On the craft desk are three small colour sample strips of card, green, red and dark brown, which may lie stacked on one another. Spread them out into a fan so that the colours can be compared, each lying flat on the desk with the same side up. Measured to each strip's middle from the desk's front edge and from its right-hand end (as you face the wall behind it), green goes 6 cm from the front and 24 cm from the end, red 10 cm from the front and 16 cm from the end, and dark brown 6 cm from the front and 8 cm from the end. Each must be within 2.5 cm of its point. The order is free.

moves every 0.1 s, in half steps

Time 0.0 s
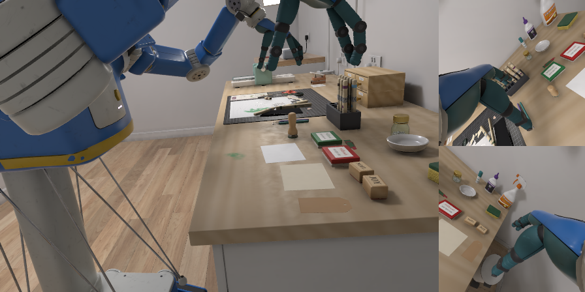C518 R533510373500600500599500487096t515488623i521606624m504606625e459500320 L543522501500600500401500513096t515512623i521394624m504394625e473520556

R498498500 L498496500
Lt501500500i500499500
Lt520488503i501493497m500496500
L498498500t550458495i502483492m500486497
Lt558429477i504469479m500466488
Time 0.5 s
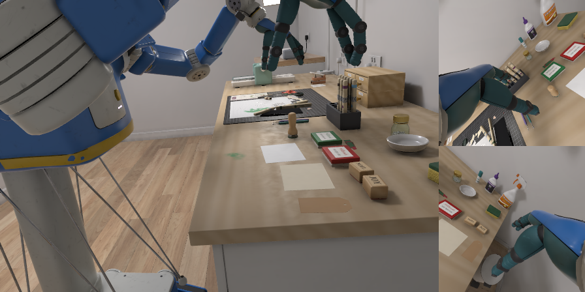C518 R533511373500600500599500487096t515488623i521606624m504606625e459500320 L543522501500600500401500513096t538499625i522389622m504388625e473520556

Lt534412458i504470478m500466485
Lt494421456m500472482
Lt478451471i502491491m500485487
Li501496495m500491492
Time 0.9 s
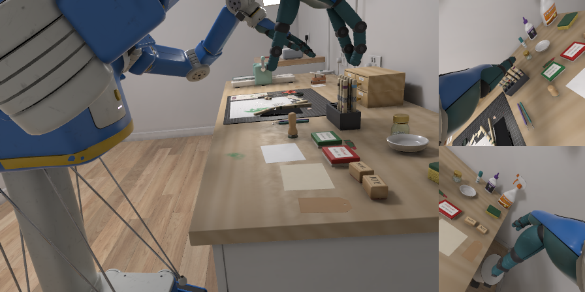C518 R533511373500600500599500487096t515488623i521606624m504606625e459500320 L543522501500600500401500513033t566403577i526361602m504351606e473520556

Lt489493498i501497496
L498498494i500499498
L503506474500494504500m500499499
L508514452499490510500t501501500m500498498
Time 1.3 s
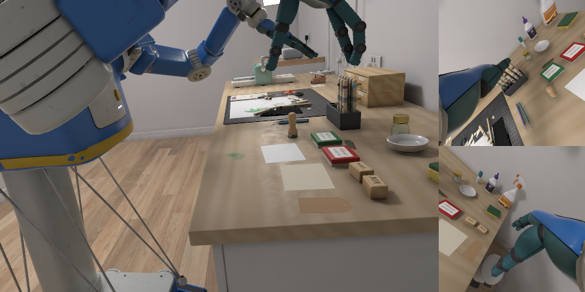C518 R533510373500600500599500487096t515488623i521606624m504606625e459500320 L543523498498600500401498511027t555396575i526362604m504346602e474520555

L516524429499484516500t501500499i501496495e554488455
L518534411499480518500t500500499e561478447
L521540405499478518500e561472443
L521544407499480518500e557470441
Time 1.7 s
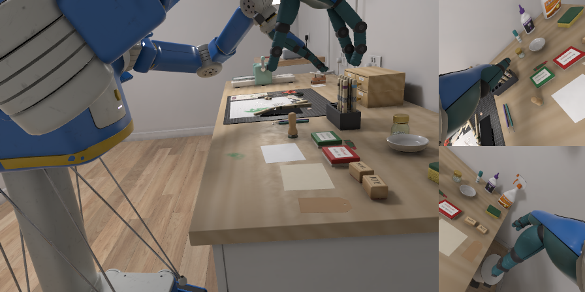C518 R533511373500600500599500487096t515488623i521606624m504606625e459500320 L547529484487599498401487500028t556396574i526361602m504346601e485517545

L523548409497480518500i500496494e556482431
L522552411497480518500e550502422
L520558413497480518500
L520562415499482516500
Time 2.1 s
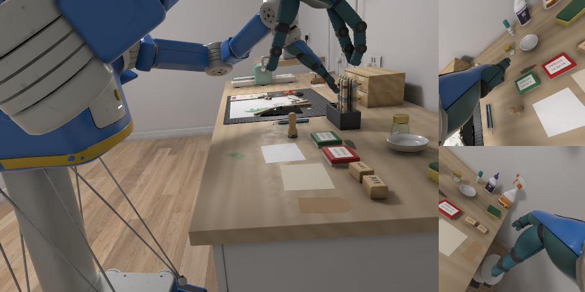C518 R533511373500600500599500487096t515488623i521606624m504606625e459500320 L552541464473596494405473485029t555396574i526360601m504346601e496516531

L520566419499484514500
L518568427499486512500
L515570437497488512500
L512564451498490508500
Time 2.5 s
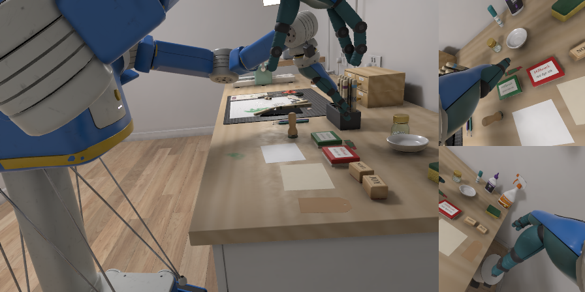C518 R533511373500600500599500487096t515488623i521606624m504606625e459500320 L555555449465593491410464477029t555396574i526359601m504346601e500521515

L508550466498492506500
L503534482
L500516494
L498504500500498500500
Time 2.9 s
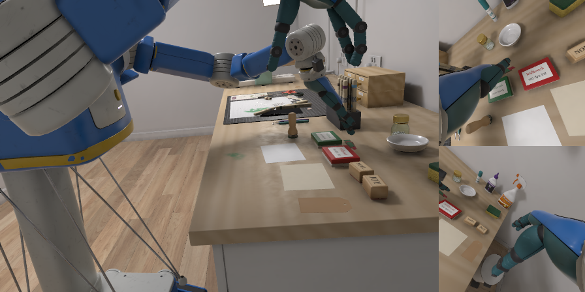C518 R533511373500600500599500487096t515488623i521606624m504606625e459500320 L556562446463592489411462474029t555396574i526359601m504346601e501524510

hold
hold
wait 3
L498494504
hold
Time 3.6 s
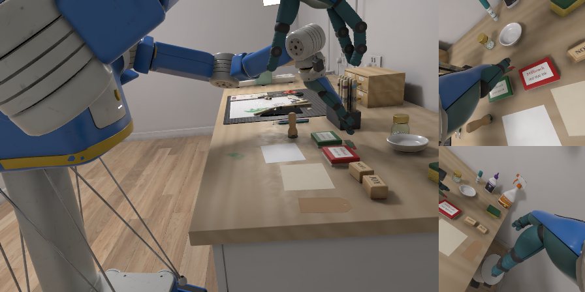C518 R533511373500600500599500487096t515488623i521606624m504606625e459500320 L556562446463592489412462474029t555396574i526359601m504346601e501524510

hold
L498496502
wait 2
L498510500
L498532500
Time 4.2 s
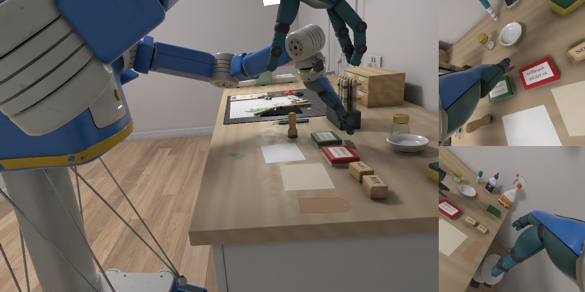C518 R533511373500600500599500487096t515488623i521606624m504606625e459500320 L556562446463592489411462474029t555396574i526359601m504346601e501524510

L498546500
L498544502
L498526502
L498512502m500501501
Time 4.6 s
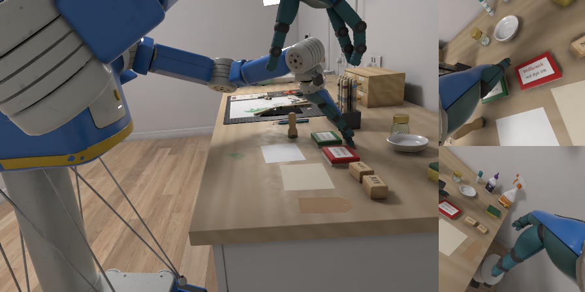C518 R533510373500600500599500487096t515488623i521606624m504606625e459500320 L556569446464593489411463474030t555396574i526359600m504345600e499527510

Lm501501501
hold
L498506502m501502501
L498506504m501501500
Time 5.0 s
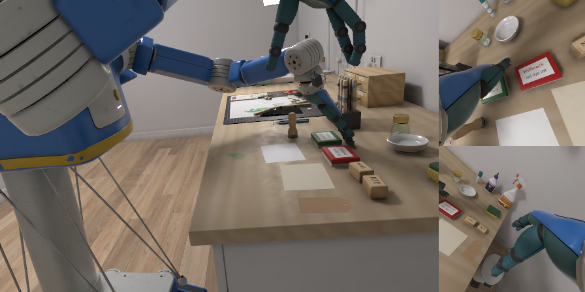C518 R533511373500600500599500487096t515488623i521606624m504606625e459500320 L556569446465593490411464473029t555396574i526359600m504346601e499528510

L502506508498496504500m501502501
L507506514498488506500m501500499
L517506525498480506500m500501500
L520508535498476506500m499500498
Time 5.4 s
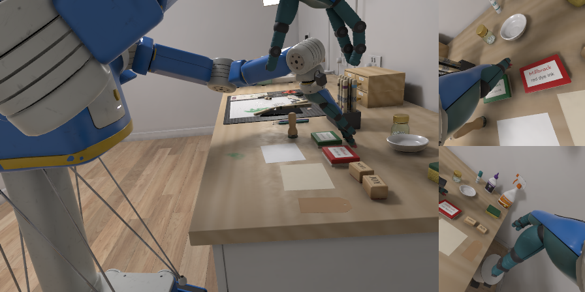C518 R533511372500600500599500487096t515488623i521606624m504606625e459500320 L558569448467593487413464466029t555396574i526359600m506347602e499528510

L516506545498478506500m499501499
L509506551498482506500m498500497
L499506558498488506500e490498538
L491506566498492506500m497499495
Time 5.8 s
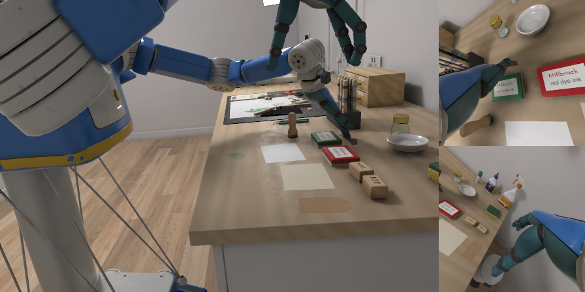C518 R533511372500600500599500487096t515488623i521606624m504606625e459500320 L560570458468593483417464457030t555396574i526359600m506345598e498528515

L486504571m497501499
L484500575498500504500
R498496502 L484500575498504504500m498502503
L482500577500506504500i501497496m499502504
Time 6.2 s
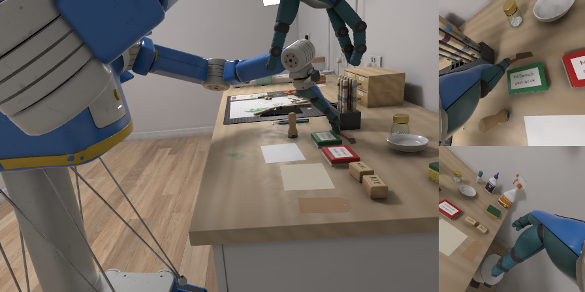C518 R533510373500600500599500487096t515488623i521606624m504606625e459500320 L558570471467593483417463458030t555396574i526359600m504344596e493528526

L482500575500508504500i501500500
L480502571500508502500m499503505
L475502563498508504500m499504505
L469502557498508504500i500500499m499504505
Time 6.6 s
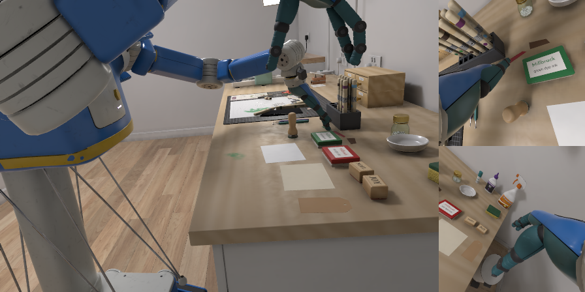C518 R533510373500600500599500487096t515488623i521606624m504606625e459500320 L554570484467593485415463463029t555396574i527360601m504344598e487528537

L463502552498508504500m500504506
L458502546500508504500
L452502540500508504500i500495494m500504506
L448504533500508504500m499504505
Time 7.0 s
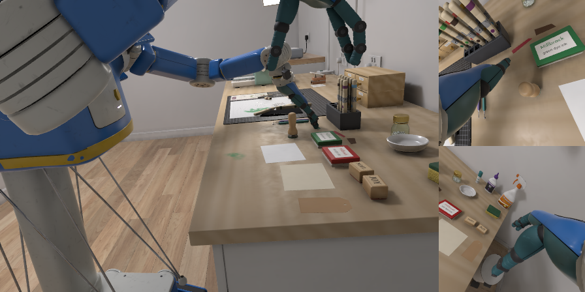C518 R533510373500600500599500487096t515488623i521606624m504606625e459500320 L546570492467593488412464468029t555396574i526361602m504344599e480527546

L443504527498506506500m499505506e464488542
L437502521498506506500e462490540
L433504515498506506500m500506507e462492536
L431504509m500506507
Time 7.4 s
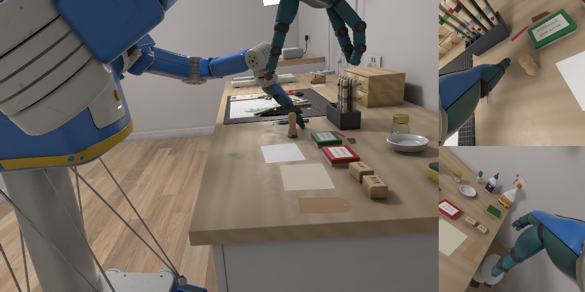C518 R533510373500600500599500487096t515488623i521606624m504606625e459500320 L536570496466593489411464471029t555396574i526360601m504345600e472525555

L432504501498504506500m500506507
L432504493m500507507
L433504483m500507507
L433504475
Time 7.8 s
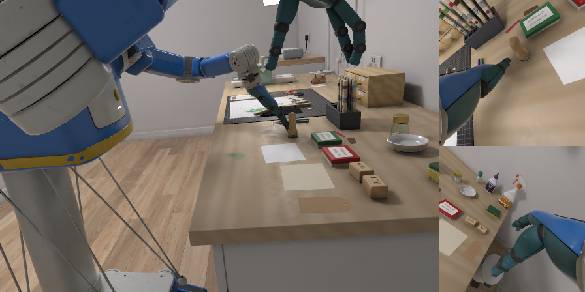C518 R533510373500600500599500487096t515488623i521606624m504606625e459500320 L523570494467594489410465473028t555396574i526360601m504347602e466524559

L434506467500498508500m500506507
L436506461500496508500m500506507
L438506455498494508500
L442506449498494506500
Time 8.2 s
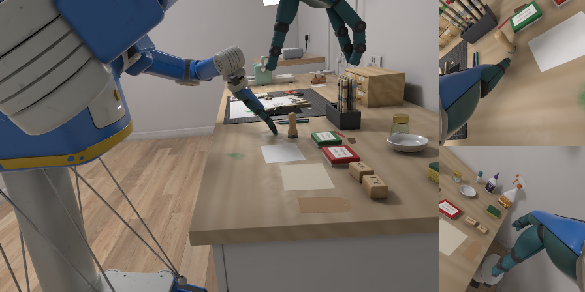C518 R533510373500600500599500487096t515488623i521606624m504606625e459500320 L511570486467594488411465470029t555396574i526360601m503346601e466526559

L445506447498494506500
L447504445498492508500m501507507e529516471
L447504443498490508500e539496472
L449504441498490508500e548484468
